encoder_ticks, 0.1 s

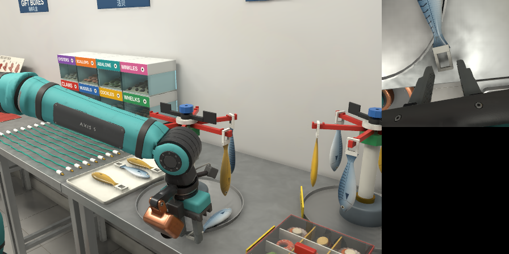R joints 44 4 102 8 71 108, 545 -421 32, 13 6 -99, 44 -90 0, 37. Base. Camera 239 -1063 528, 42 85 -31, 89 -45 -3
2544,2096,3213,2140,2851,3275,37,0,0,2048

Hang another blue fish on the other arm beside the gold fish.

2544,2098,3220,2140,2842,3274,37,0,0,2048
